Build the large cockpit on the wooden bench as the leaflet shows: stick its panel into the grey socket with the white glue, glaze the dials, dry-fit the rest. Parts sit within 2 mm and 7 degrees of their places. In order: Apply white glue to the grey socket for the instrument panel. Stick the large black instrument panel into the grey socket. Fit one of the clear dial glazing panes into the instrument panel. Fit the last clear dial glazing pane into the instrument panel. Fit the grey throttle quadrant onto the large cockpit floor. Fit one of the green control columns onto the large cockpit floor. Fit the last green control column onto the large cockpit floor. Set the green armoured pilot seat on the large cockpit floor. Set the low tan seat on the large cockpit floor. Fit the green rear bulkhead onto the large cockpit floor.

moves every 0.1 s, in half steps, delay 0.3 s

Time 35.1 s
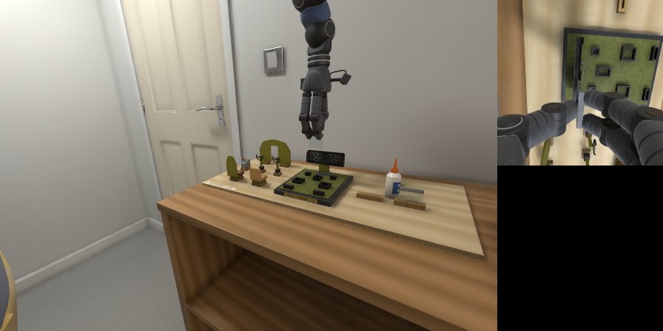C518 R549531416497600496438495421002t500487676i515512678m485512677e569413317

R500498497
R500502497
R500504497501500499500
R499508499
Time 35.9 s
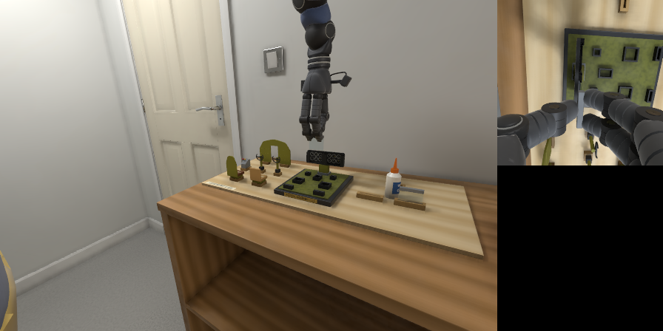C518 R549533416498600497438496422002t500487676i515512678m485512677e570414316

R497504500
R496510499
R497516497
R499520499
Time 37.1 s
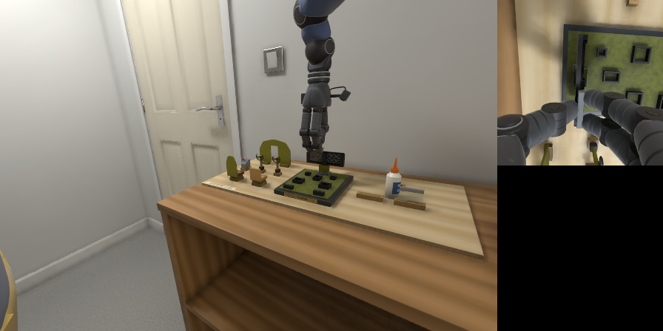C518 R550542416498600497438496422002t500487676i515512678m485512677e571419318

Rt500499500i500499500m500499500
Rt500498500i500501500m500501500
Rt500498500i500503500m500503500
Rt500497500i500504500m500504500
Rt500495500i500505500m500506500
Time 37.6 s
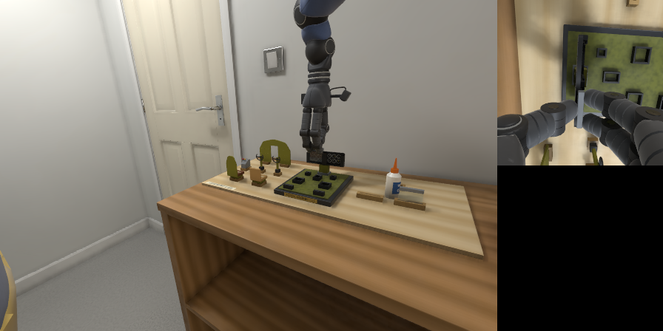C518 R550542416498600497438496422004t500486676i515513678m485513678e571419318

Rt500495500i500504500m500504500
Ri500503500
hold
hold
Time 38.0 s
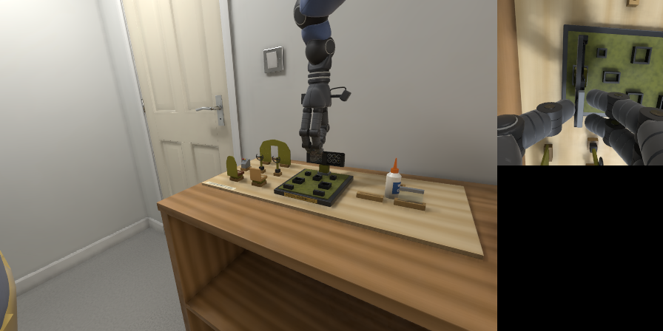C518 R550542416498600497438496422013t500481676i515517678m485518678e571419318

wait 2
R496482499t500498500i500502500m500503500
R497464497e494482497
R504450490t500498500i500502500e497472486
R515446475
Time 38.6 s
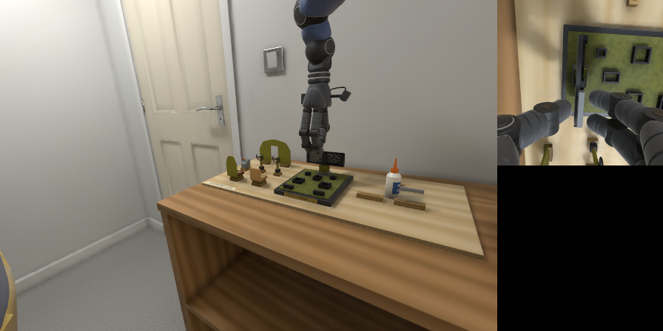C518 R550542416498600497438496422017t500479676i515519678m485519678e571419318

R534458449
R550472426
R558486412501500499500
R558490412e537496411
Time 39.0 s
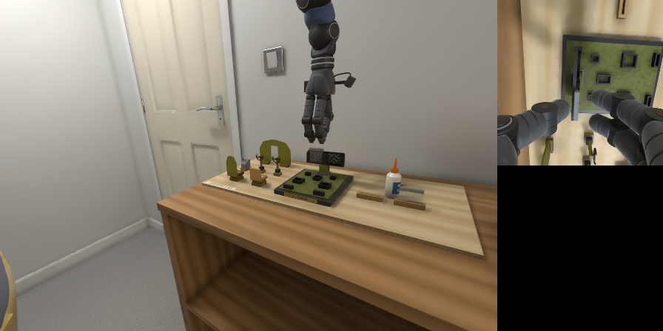C518 R552532412498600498438497422022t500477676i515521678m485522678e571413313

R558494412e531498414
R558496412500498497500e531504411
R558502412e531512411
R558506412e528516411
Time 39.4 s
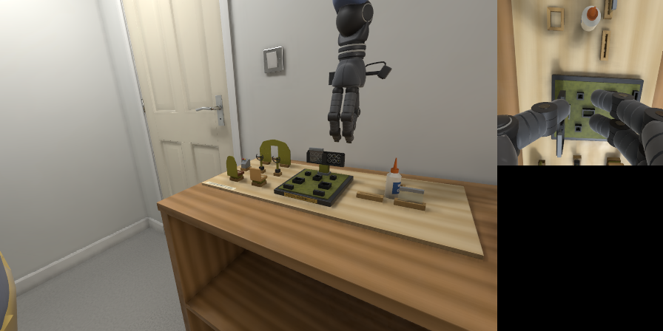C518 R565530394499600499438498422022t500477676i515521678m485522678e579412295

R558520415501500499500e526524417
R553534420e524532424
R542548435e519534447
R530556454
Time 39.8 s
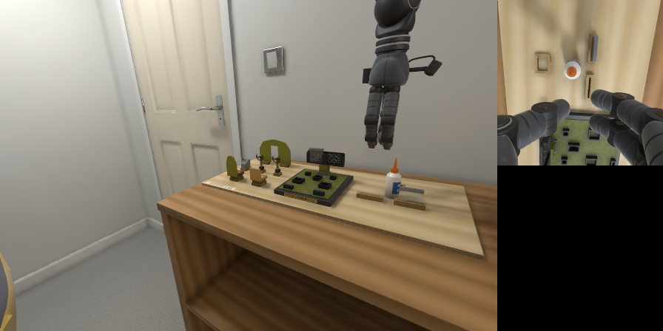C518 R577531375500600500438499421022t500477676i515521678m485522678e585413275

R516556474
R505548489
R498526496
R497506497
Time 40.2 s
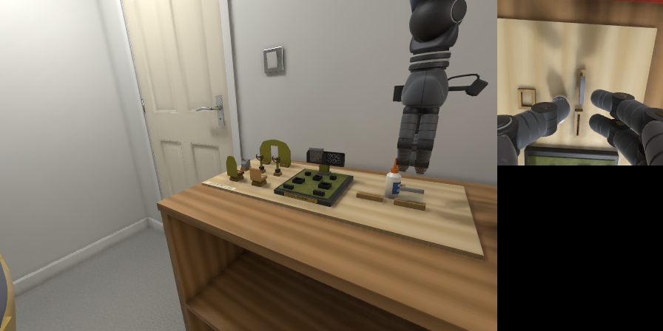C518 R586542363500600500439500421022t500477676i515521678m485522678e590419261

hold
hold
R497508500499498499500
R496520502
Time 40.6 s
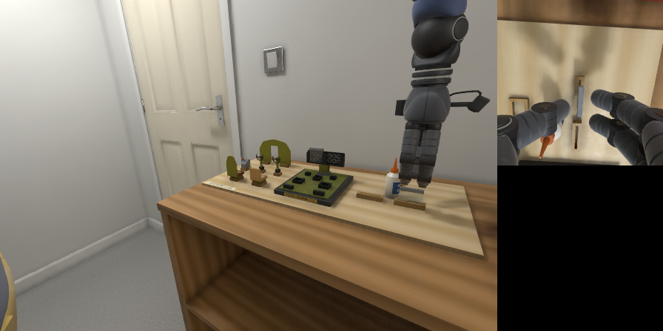C518 R586547362500600500438500421022t500477676i515521678m485522678e591423261

R496526502
R497522500
R496518499
R496514499
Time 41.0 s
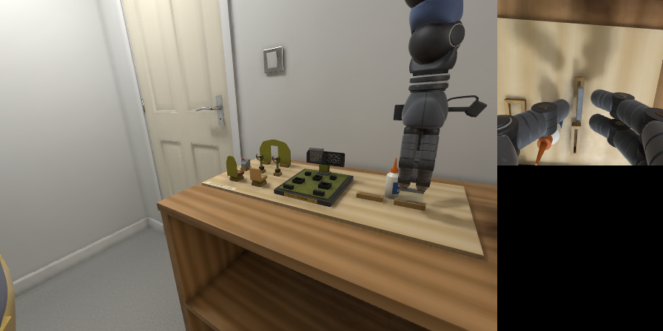C518 R586551362500600499439500421022t500477676i515521678m485522678e591424262

R497506500
hold
hold
hold
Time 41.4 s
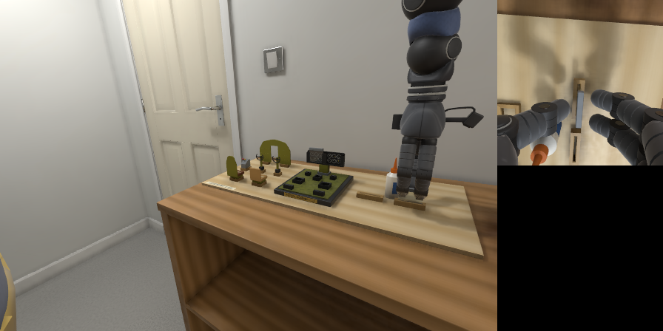C518 R586555362500600499439500421022t500477676i515521678m485522678e592426263

Rt500505500i500495500m500496500
hold
Rt500505500i500495500m500496500
Rt500505500i500494500m500496500
Rt500505500i500495500m500496500
Rt500505500i500494500m500496500
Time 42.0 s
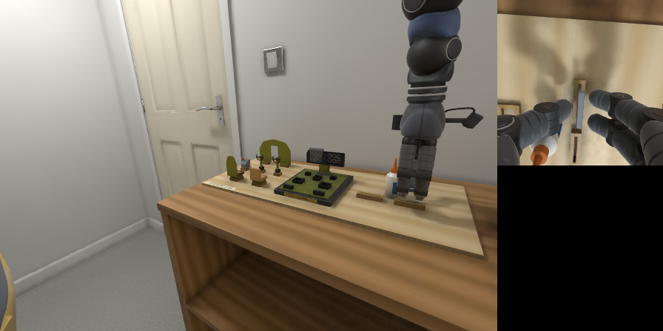C518 R586555362501600499439500421016t500480676i515518678m485519678e592426263

Rt500505500i500494500m500496500
Rt500499500i500499499m500496500
Rm500496500
Rt500504498i500496498m500499499
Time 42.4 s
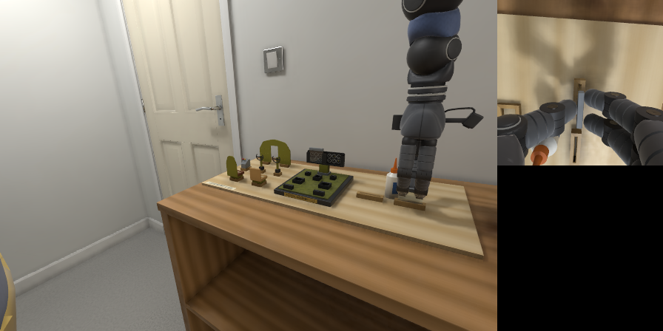C518 R586555362501600499439500421005t500486677i515513679m485514678e592426263

Rt500509497i500493498m500499499
Rt500513496i500491498m500496498
R497492500i500490497m500494498
R497482500t500510496m500493497e498490496
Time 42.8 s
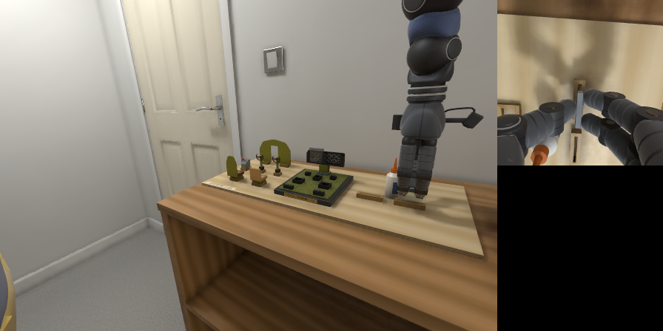C518 R586555362500600499439500421004t500486677i515512678m485512678e592426263

R497472500i500489496
R497466500
R494452503i500490496
R492430509
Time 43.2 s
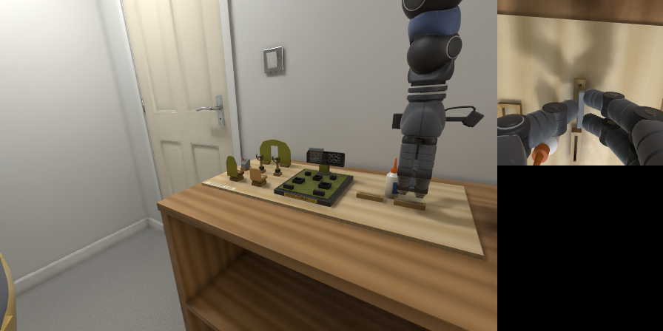C518 R586553362500600500439500421002t500488677i515512679m485513678e591424263

R484414520e486460509
R473410538e480454533
R462422558497500500500
R453440574497500503500
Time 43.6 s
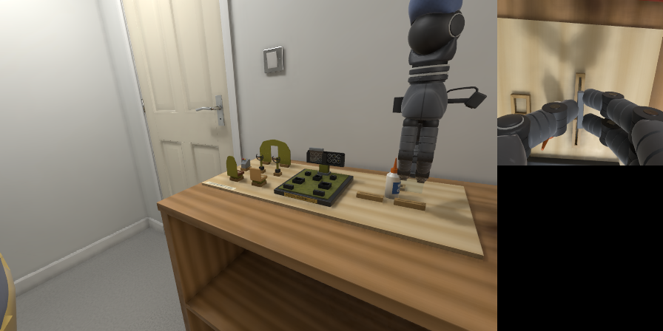C518 R586544363501600500439500421002t500487677i515511679m485513678e590421262

R448462582497500503500
R445478588497502503500e472486594
R442490591e468490602
R441494590
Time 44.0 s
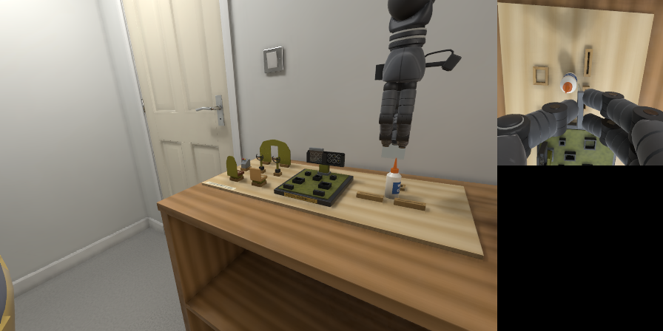C518 R578527376500600499439499421002t500487677i515511679m485513678e584411276

R445500583500500500500
R451508572
R462518558
R473528538500502500500
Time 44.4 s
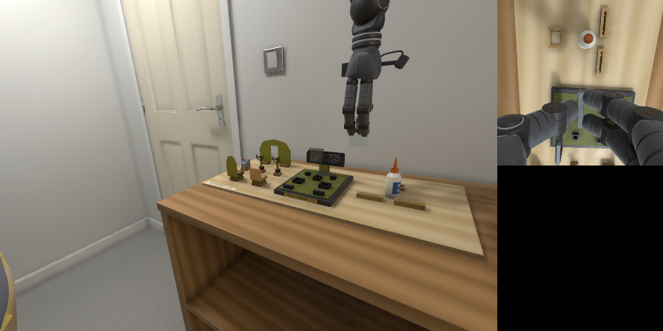C518 R568525393498600497439497421002t500487677i515511679m485513678e579409292

R484526520
hold
hold
hold
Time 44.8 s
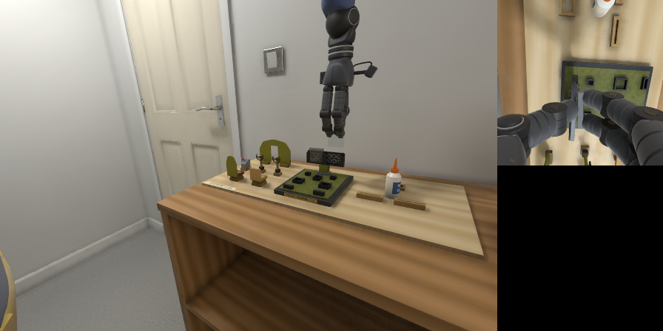C518 R560529406498600496438496422002t500487677i515511679m485513678e574412306

R497498500
R499498501501500501500
R501498501501504501500
R503500500
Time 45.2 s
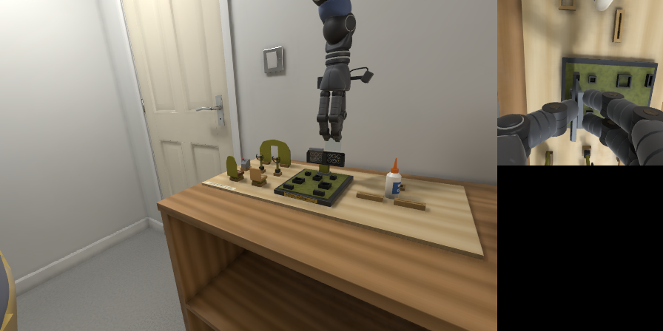C518 R559531407498600496438496422002t500487677i515511679m485513678e574413307

R499502499
R497506500
R497508500e500506503
R499508499e499504504
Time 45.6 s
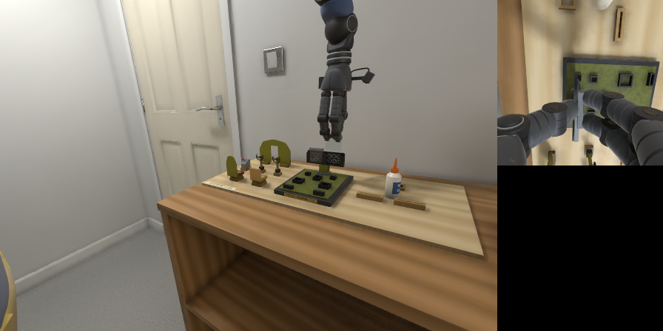C518 R560532407497600497436496423002t500487677i515511679m485513678e575414306

R500504500
R499502501
R497502500
R497506500
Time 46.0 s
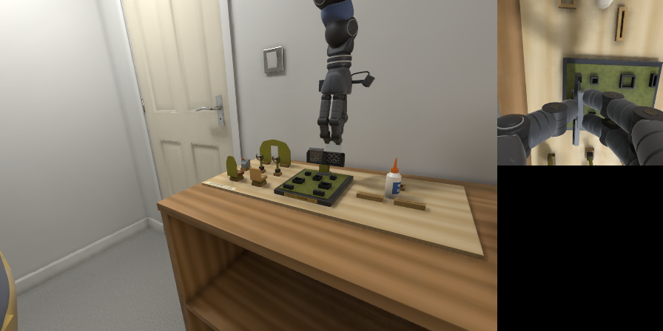C518 R560534407497600497436496423002t500487677i515511679m485513678e575414307

R499514499
R497520500
R497526500
R497524500
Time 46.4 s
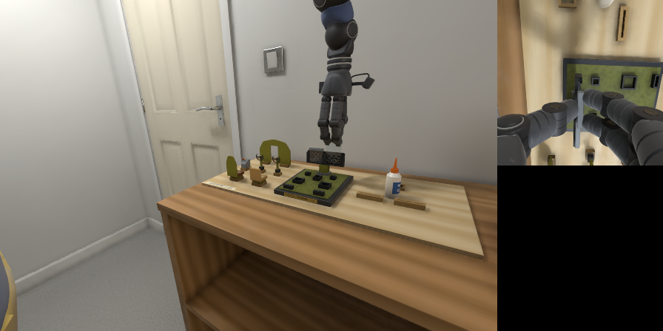C518 R560535408497600497436496423002t500488677i515511679m485513677e575415307

R496518499
R496512499
R496506499
hold
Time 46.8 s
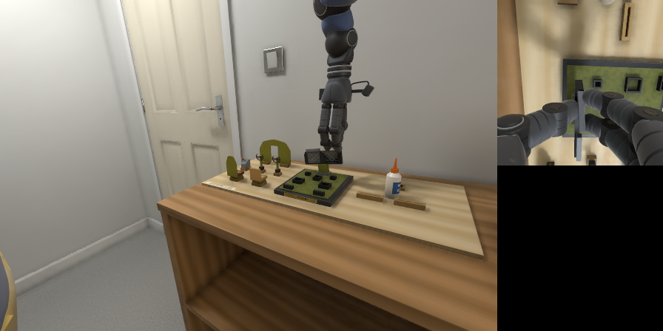C518 R560540408497600497436496423000t500488676i515511679m485511677e576418308

hold
Rt500504498i500495498m500498499
Rt500499500i500499500m500499500
Rt500498500i500501500m500502500
Rt500497500i500503500m500503500
Rt500496500i500504499m500504500
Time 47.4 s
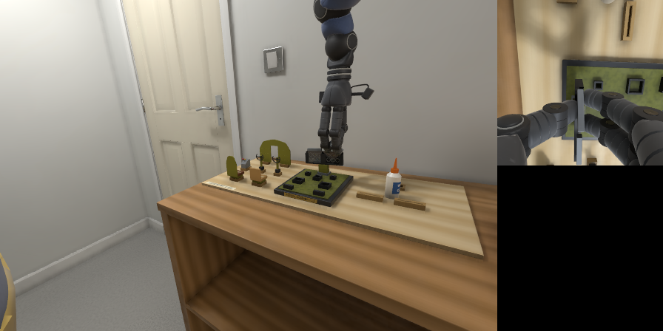C518 R560541408498600497436496423000t500489676i515511679m485511676e576419308

Rt500493500i500508499m500507500
Rt500493501i500506500m500505501
Rm500504501
Rm500502501
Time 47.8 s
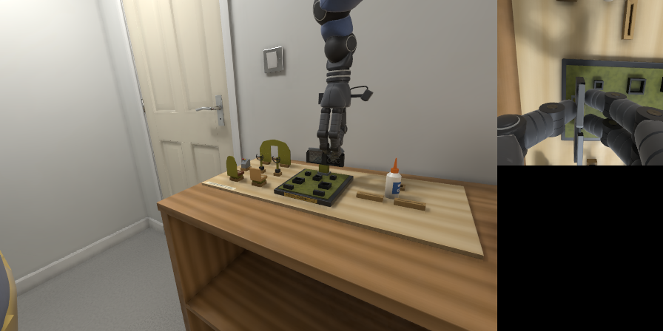C518 R560542408497600497436496423009t500484676i515516678m485515676e576419309

hold
hold
hold
hold
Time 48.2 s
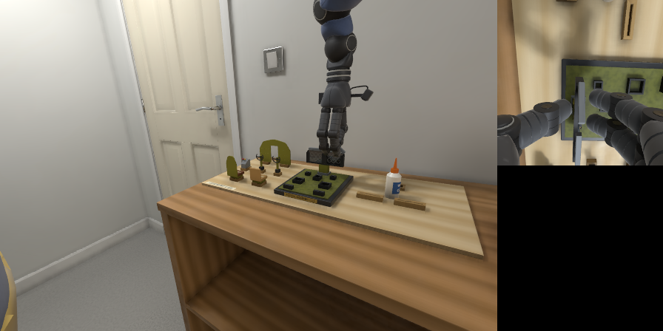C518 R560542408497600497436496423017t500479677i515519678m485519677e576419308

R501496496510500510500
R505494494518500519500
R510494490521500525500
R505492491522498526500
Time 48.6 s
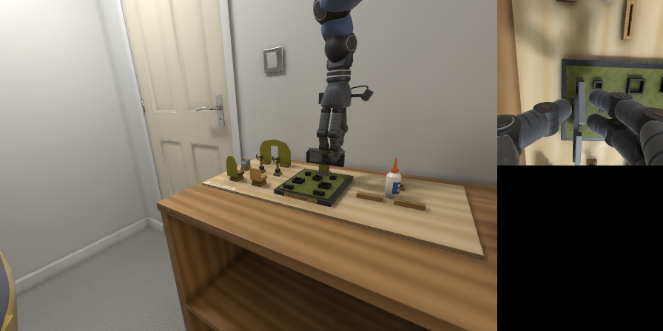C518 R560542408497600498437496423017t500479677i515519678m485519677e576419308

R505494491522498526500
R505494494522498526500e536544424
R505494494522498526500
R505494491522498526500
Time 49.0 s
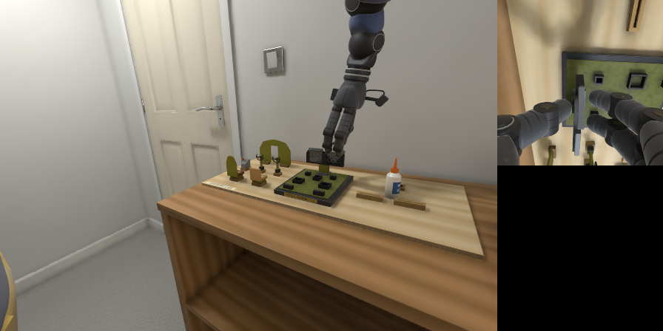C518 R561541406480597512438497422018t500479677i515519678m485519677e585426293

R507496490522500526500
R505496491522500526500
R504496493522498526500
R504496493521498525500
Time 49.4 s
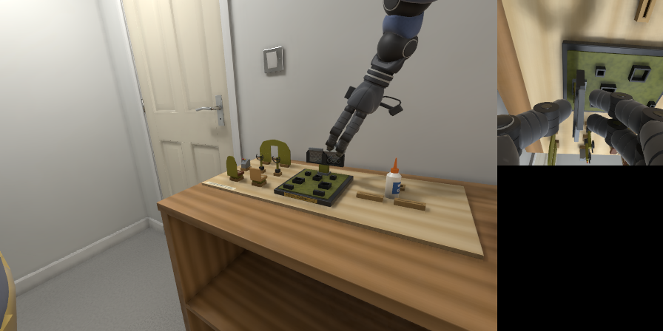C518 R563540405463589526439498421018t500479677i515519678m485519678e591434277

R503496494513500515500
hold
R496496502
hold
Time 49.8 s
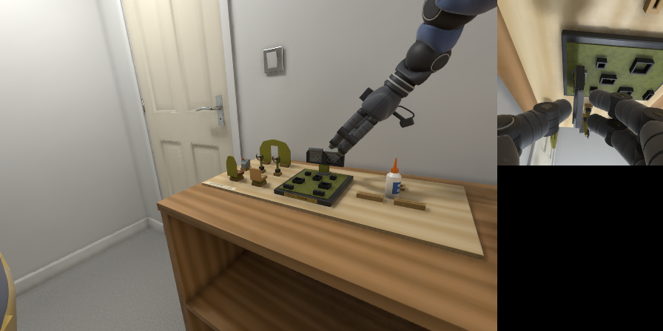C518 R564540404448577538440499420018t500479677i515519678m485519678e596446263

hold
R497498500501498501500
R496500502502498504500
R494500503500498503500
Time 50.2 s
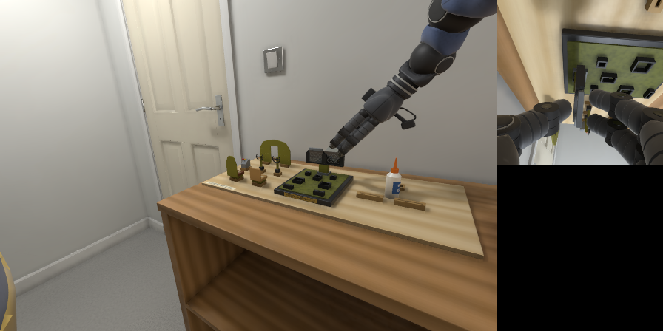C518 R564540404448576538440499420018t500479677i515519678m485519678e596447262

R496500502500498503500
hold
hold
hold
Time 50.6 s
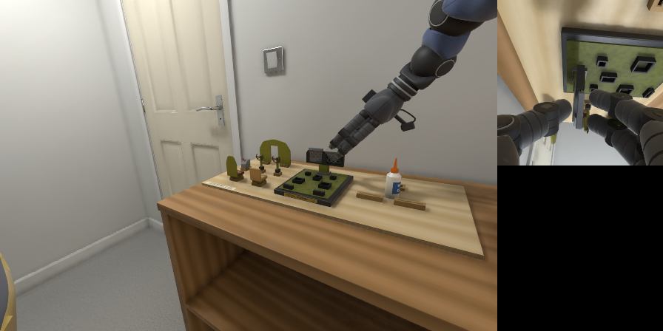C518 R564540405446575538441498419018t500479677i515519678m485519678e596447263

Rt500505500i500494500m500496501
hold
Rt500505500i500494500m500495500
Rt500505500i500494500m500494500
Rt500505500i500494500m500494500
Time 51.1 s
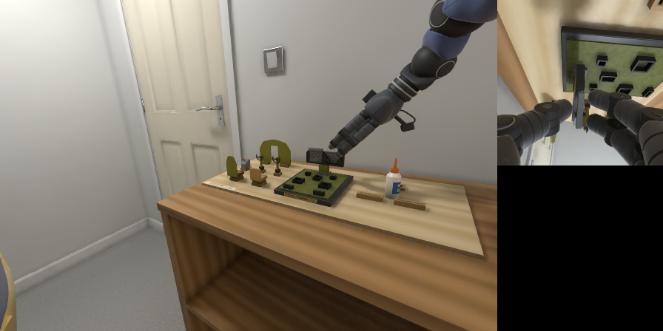C518 R563540405445574538441498419011t500482677i515516678m485517678e596448263

Rt500502500i500494500m500495500
Rt500502499i500497499m500498499
Rt500506497i500495497m500496498
Rt500511495i500493496m500494497
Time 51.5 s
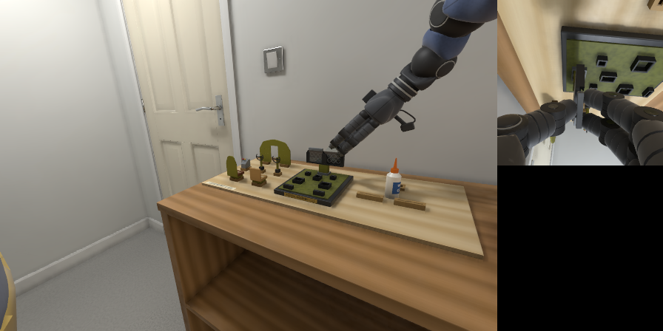C518 R564540404445574538441498419004t500485677i515511679m485512679e596448263

hold
Rt500511496i500492497m500493497
hold
Rt500510496m500492497
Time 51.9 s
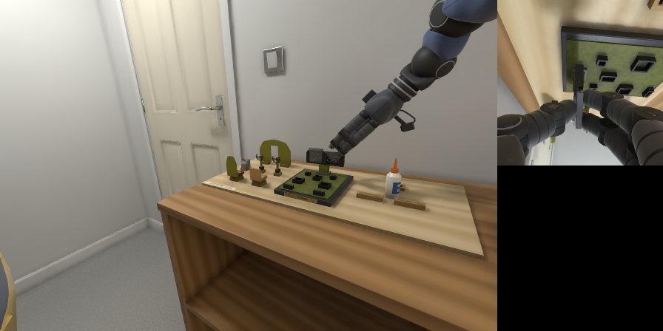C518 R563540405445574538441498419002t500486676i515511678m485511678e596448263

hold
hold
R497496500499502499500
R496494499496504499500
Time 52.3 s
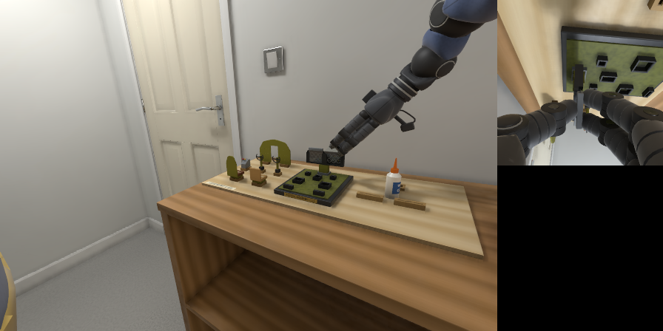C518 R563540405445574538441498419002t500487677i515511678m485512678e596448263

R496490499496504496500
R497488500493502490500
R497488500488500486500
R496488502487500482500e487460543
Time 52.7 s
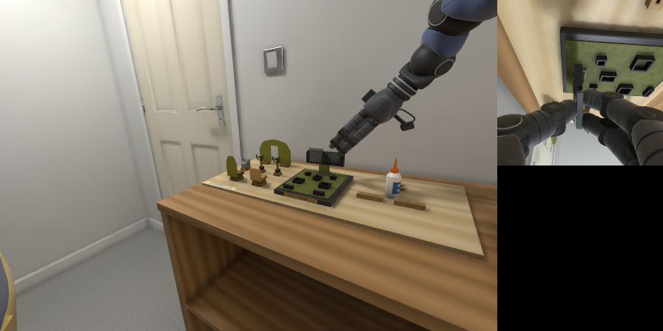C518 R563540404446575538440497420002t500487677i515511678m485512678e596447263

R494488503484500479500e486454544
R492488503484500479500e483454550
R492488503484500479500
R492488503482500478500
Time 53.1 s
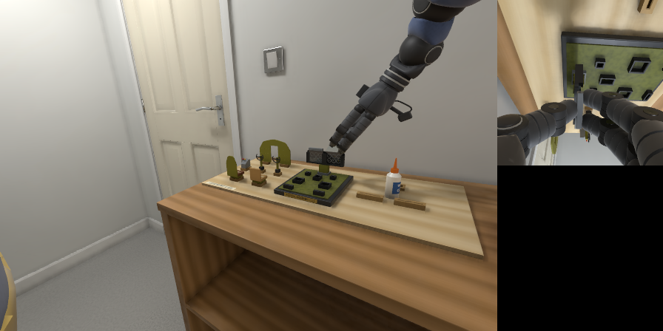C518 R564538405454583532439497421002t500487677i515511679m485512678e594441268

R490490505484500479500
R490490505485500481500
R492492503488500483500
R492492503491500486500
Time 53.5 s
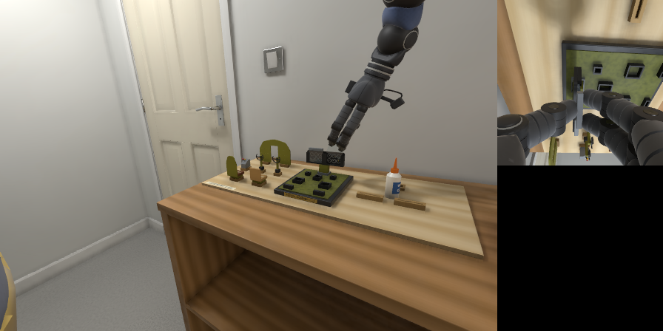C518 R563537405467592521438496421002t500487677i515511679m485512678e591432278

R493494502493500490500
R496494502494500492500
hold
hold
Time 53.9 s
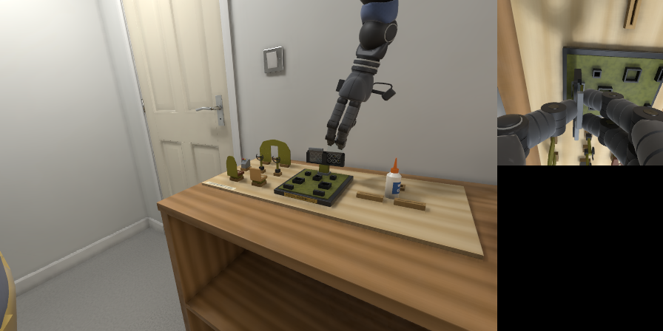C518 R562536406478597514438497422002t500487677i515511679m485512678e586425288

hold
R497496500496498499500
R497496503494498497500
R496494504493498493500
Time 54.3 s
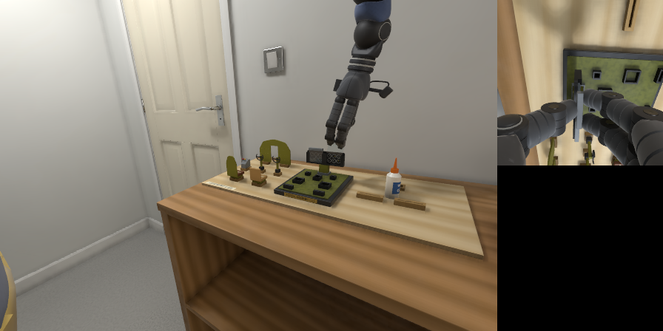C518 R562536406480597512438497422002t500487677i515511679m485512678e585423289

R496496502493498490500
R493496502494500492500
R494498500496500493500
R496500502496500493500
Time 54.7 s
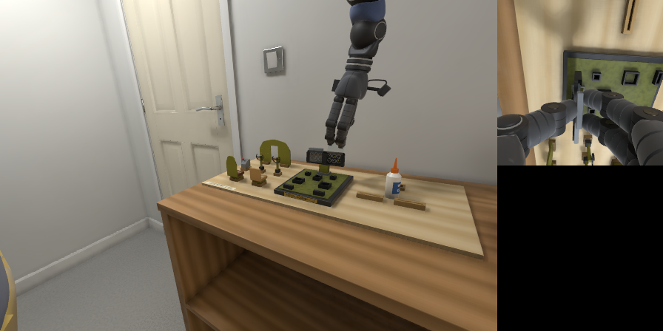C518 R562535406484598507439496421002t500487677i515511679m485512678e583421295

R496502502497500494500
R494504503496500493500
R493504502496500493500
R492506503494500492500
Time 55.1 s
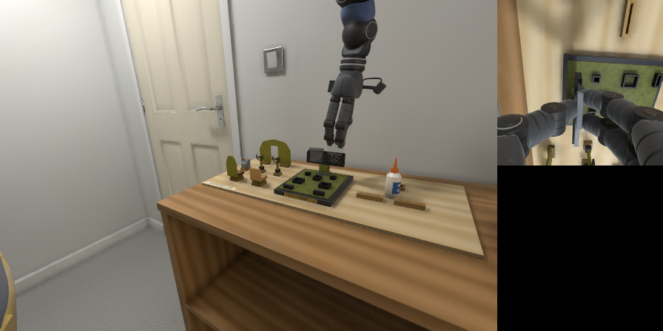C518 R562536407488599504439496421002t500487677i515511679m485512678e581419298

R492510503493500490500
R492514503493500490500
R492514503494500492500
R496514502497500494500e492502517
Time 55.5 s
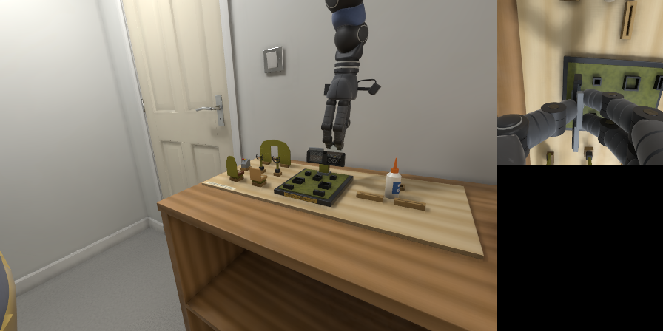C518 R561538407492600501438496421002t500487677i515511679m485512678e579419302

R497512500
hold
R496500499
hold
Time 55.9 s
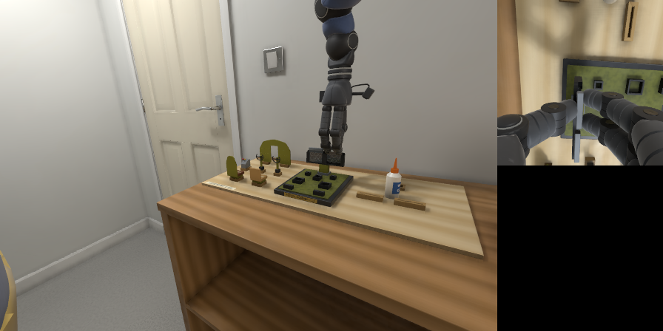C518 R560541408497600497438496421002t500487677i515511679m485512678e576418308

R497498500
hold
hold
R497498497500504500500
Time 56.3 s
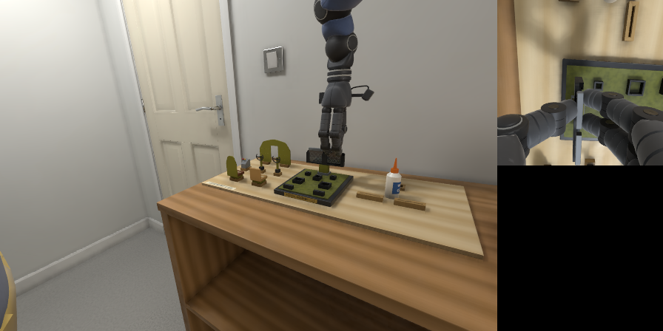C518 R560542408497600497438496421002t500487677i515511679m485512678e576418308

R497498497501506499500
R496498499501506499500
R496498499501506499500
R496498499
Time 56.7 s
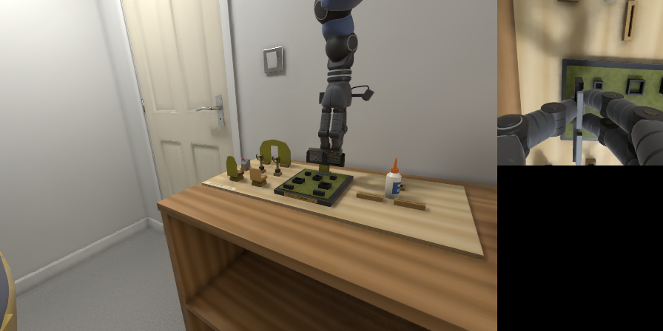C518 R560542407497600497437496422002t500487677i515511679m485512678e576419308

hold
hold
hold
Rt500507497i500494497m500494497
